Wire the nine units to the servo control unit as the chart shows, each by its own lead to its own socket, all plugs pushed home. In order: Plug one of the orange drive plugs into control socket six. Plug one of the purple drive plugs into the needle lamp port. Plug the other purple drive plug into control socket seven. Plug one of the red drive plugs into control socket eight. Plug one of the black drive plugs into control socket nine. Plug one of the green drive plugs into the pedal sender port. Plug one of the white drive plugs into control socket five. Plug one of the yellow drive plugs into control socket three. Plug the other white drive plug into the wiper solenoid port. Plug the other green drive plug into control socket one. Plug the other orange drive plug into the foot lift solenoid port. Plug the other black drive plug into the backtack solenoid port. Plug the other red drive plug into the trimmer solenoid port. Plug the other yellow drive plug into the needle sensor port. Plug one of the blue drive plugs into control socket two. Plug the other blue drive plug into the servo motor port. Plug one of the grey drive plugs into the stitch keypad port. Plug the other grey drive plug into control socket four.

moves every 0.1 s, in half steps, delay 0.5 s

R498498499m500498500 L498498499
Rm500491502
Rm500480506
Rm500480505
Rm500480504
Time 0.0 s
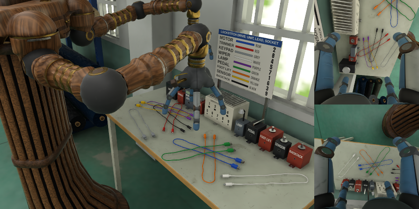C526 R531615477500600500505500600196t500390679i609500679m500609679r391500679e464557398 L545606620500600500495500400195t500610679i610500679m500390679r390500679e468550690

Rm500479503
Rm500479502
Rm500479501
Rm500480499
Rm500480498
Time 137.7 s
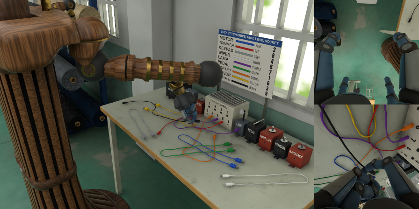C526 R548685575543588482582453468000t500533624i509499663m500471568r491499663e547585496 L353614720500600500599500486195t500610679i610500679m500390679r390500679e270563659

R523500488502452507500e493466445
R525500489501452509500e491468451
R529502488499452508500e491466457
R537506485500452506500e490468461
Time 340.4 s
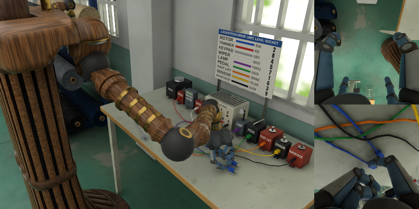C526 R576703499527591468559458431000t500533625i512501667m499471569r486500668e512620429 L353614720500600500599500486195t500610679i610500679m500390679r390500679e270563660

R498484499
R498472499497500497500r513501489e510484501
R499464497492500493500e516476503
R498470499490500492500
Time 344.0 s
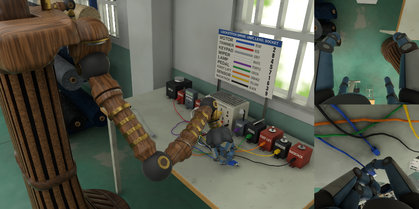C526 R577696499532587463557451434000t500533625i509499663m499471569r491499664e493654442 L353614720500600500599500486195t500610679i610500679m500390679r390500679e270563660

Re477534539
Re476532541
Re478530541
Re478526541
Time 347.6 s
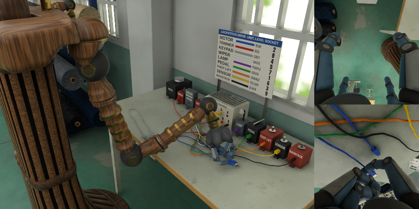C526 R577696498532587462556450434000t500533625i509499663m499471569r491499663e465683499 L353614720500600500599500486195t500610679i610500679m500390679r390500679e270563659

R439500449505532504500
R451500463503524503500e482504505
R473498481502514501500e489502515
R484500493499508502500e494500519
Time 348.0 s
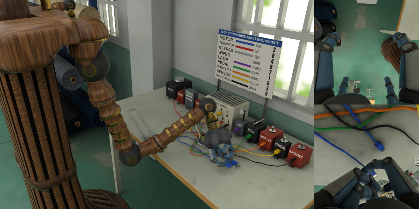C526 R569696491525588461548453426000t500533624i509499663m499471569r491499663e463684500 L353614720500600500599500486195t500610679i610500679m500390679r390500679e270563659

R485500493499506502500e494500517
R488500492e494500517
R488498492500504500500e494500517
R485498493500506500500e494500517
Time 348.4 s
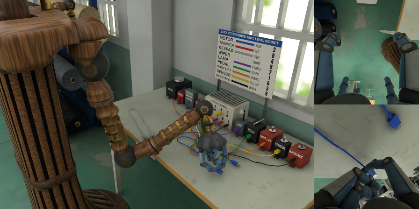C526 R560696485519590460537455418000t500533624i509499663m499471569r491499663e458685501 L353614720500600500599500486195t500610679i610500679m500390679r390500679e270563660

R485500493499506502500e493500516
R487500494499506502500e494500517
R488498492500506500500e494500517
R486498491500504500500e491500516
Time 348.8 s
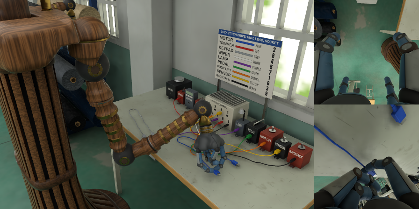C526 R557696484517590459533456417000t500533625i509499663m499471569r491499663e456685504 L353614720500600500599500486195t500610679i610500679m500390679r390500679e270563660

R485498493500504500500e491500516
R483498494500506500500e492500518
R480500496499506502500e489500522
R482500496499506502500e489498522
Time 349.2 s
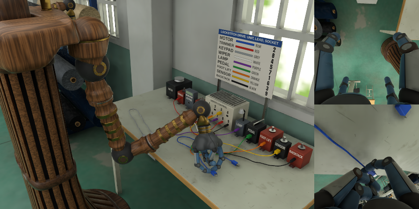C526 R554696483515590458530456416000t500533624i509499663m499471569r491499663e454685507 L353614720500600500599500486195t500610679i610500679m500390679r390500679e270563660

R483498494500506500500e489498520
R481498494500506500500e489500520
R480498496499506502500e489500522
R480498496499506502500e489498522
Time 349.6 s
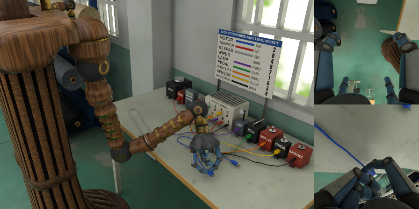C526 R550695482513590458528456415000t500533625i509499663m499471569r491499663e452685511 L353614720500600500599500486195t500610679i610500679m500390679r390500679e270563660

R478498495500508500500e486498523
R470498496500510500500e481498527
R463498496497510501500e476498530
R461496498497510501500e474496536
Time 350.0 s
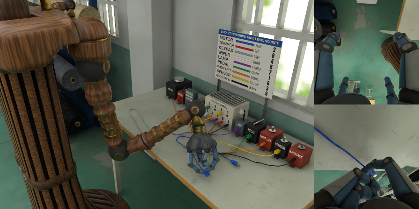C526 R546695481512590457524456414000t500533624i509499663m499471569r491499663e449685514 L353614720500600500599500486195t500610679i610500679m500390679r390500679e270563660

R454494500499512502500e470490553
R439492505500514500500e459480588
R426492514497516501500e448466615
R422490521495516503500e443454624
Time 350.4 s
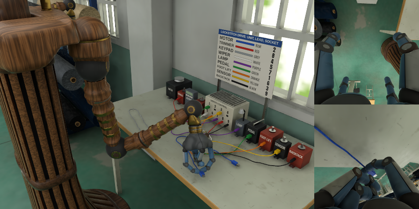C526 R539694481509589455518455413000t500533625i509499663m499471569r491499663e445685518 L353614720500600500599500486195t500610679i610500679m500390679r390500679e270563660

R427488523495514503500e446444621
R436488523496512501500e453438613
R450490519497510501500e461440594
R467492512497506501500e474452565
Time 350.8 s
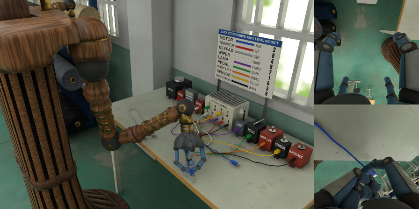C526 R525693483505589455508454411000t500533624i509499663m499471569r491499663e435681536 L353614720500600500599500486195t500610679i610500679m500390679r390500679e270563660

R481496506497504501500e485470539
Re494488517
hold
hold
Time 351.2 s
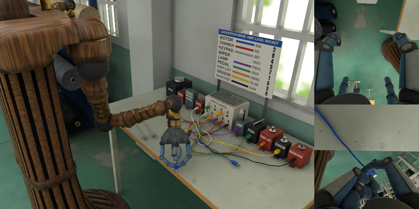C526 R513691488501588453502453412000t500533624i509499663m499471569r491499663e425668560 L353614720500600500599500486195t500610679i610500679m500390679r390500679e270563660

hold
hold
R499494510500494500500
R500488527498484499500
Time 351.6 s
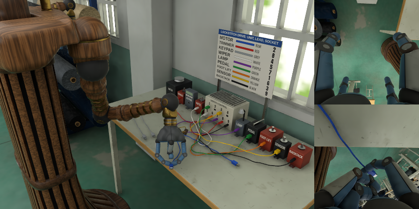C526 R510690489500588452501452412000t500533625i509499663m499471569r491499663e423664565 L353614720500600500599500486195t500610679i610500679m500390679r390500679e270563660

R498476552496470499500
R497468573494458498500
R497464581494452498500e413490482
R496464583494452498500e420492474
R497464581494452498500e428494470
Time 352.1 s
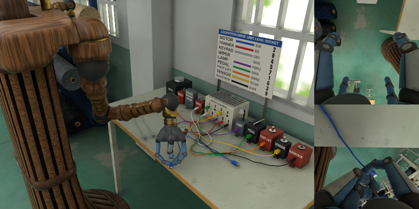C526 R510689491502588452504452413000t500533624i509499663m499471569r491499663e420664565 L353614720500600500599500486195t500610679i610500679m500390679r390500679e270563660

R497464581494452498500e430476490
R499466582495452496500e430464502
R501464582497452497500e439476493
R508466585497452497500e464496480
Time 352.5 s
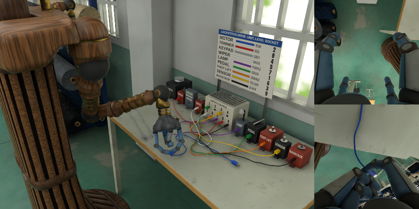C526 R510681509521585452534447422000t500533625i509499663m499471569r491499663e402662562 L353614720500600500599500486195t500610679i610500679m500390679r390500679e270563660

R523470585499452497500e492506485
R544478584502456501500e527510507
R561486577505460504500
R562494567506458508500
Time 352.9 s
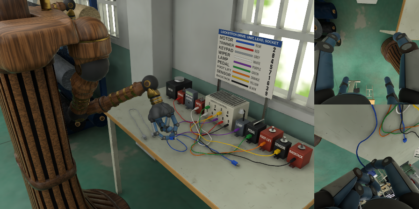C526 R511673528539583460558444441000t500533624i509499663m499471569r491499663e388656560 L353614720500600500599500486195t500610679i610500679m500390679r390500679e270563660

R556498554506454508500
R546498545506452508500
R540498538503450509500
R541500536503450509500
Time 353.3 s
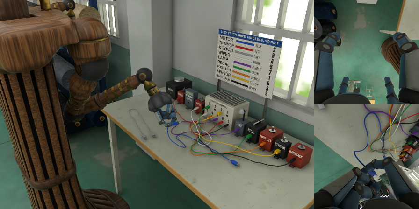C526 R518668545550582473573443461000t500533625i509499663m499471569r491499663e393658561 L353614720500600500599500486195t500610679i610500679m500390679r390500679e270562660

R543500535503452509500
R541500535501452511500
R541502536501450511500e569478539
R544504540501452511500e560452562
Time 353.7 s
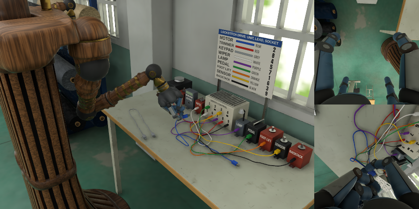C526 R530667560549587494587451492000t500533625i509499663m499471569r491499663e407659566 L353614720500600500599500486195t500610679i610500679m500390679r390500679e270563660

R548508545499454510500e558440567
R554520553498456508500e562458543
R559532559498462506500e561482518
R559542557499474504500e551492506
